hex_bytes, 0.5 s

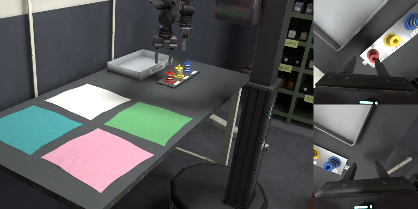R 194 571 2007, 0 100 0, -3 0 100, 56. L 75 561 1697, 0 100 0, 98 0 18, 56. Base. Camera 671, 3 43 90, 100 -8 0

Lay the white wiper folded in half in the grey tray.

AAA6377E28058113A89418F25888147F6803B94949800800800
